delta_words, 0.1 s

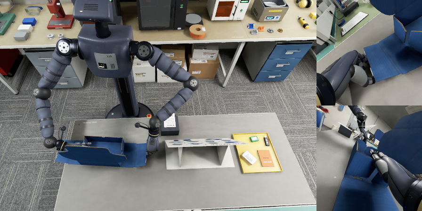R -455 1177 435, 52 85 -1, 82 -50 -26, 29, tips 55 104 75, 27 144 96, 4 153 102, -18 145 97, -40 124 83. L -65 1165 439, -14 99 4, 6 -3 100, 27, tips 15 -18 124, 15 -76 125, 6 -43 74, -10 -40 66, -22 -39 59. Base. Camera 1186, 0 83 56, 100 0 0

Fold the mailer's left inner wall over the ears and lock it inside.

R left 1 down 10 away 4 tipaway 0 open 2t504498501i500500500m500500500r500499500l500499501 L left 17 up 16 tipaway 1 tipleft 8 close 1t500500500i500500500m501500500r500499500l500500500 B500500500
